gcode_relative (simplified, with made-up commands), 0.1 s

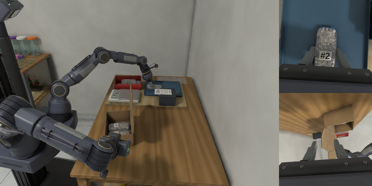R 582 -175 171, 2 87 -49, -100 4 2, 45. L 590 610 35, 42 5 -91, 11 -99 0, 52. Base. Camera 791 -772 741, -19 85 -48, 98 22 0

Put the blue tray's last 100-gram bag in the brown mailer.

T1 G91 G1 X0.3 Y0.3 Z-0.2
T2 G91 G1 X0.5 Y-0.1 Z19.3 A0.0 B0.0 C0.0 S48.3
